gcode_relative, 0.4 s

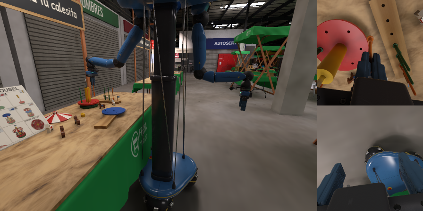R 42 -563 856, 0 0 -100, -98 18 0, 94. L 162 752 962, 1 0 -100, 85 -53 1, 6. Base. Camera -1096 -176 1168, 94 20 -28, 21 -98 1

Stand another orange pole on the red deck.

T2 G91 G1 X-83.6 Y40.3 Z12.2 A0.3 B0.1 C6.8 S0.2
